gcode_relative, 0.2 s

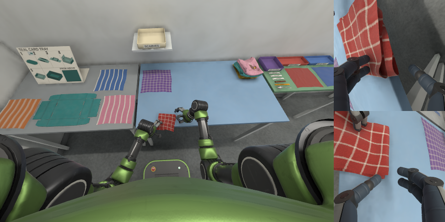R 494 -99 809, 49 51 -71, 83 -1 56, 29, tips 0 -24 145, 12 23 146, -12 23 146. L 423 54 746, 53 -38 -76, -61 44 -65, 72, tips 0 45 146, 12 -44 147, -12 -44 146. Base. Camera 96 -3 1608, 48 -2 -88, -4 -100 0

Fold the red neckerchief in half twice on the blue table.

T1 G91 G1 X1.5 Y-0.1 Z-0.9 A0.0 B0.0 C0.0 S29.9
T2 G91 G1 X0.3 Y0.0 Z-0.2 A0.0 B0.0 C0.0 S69.2
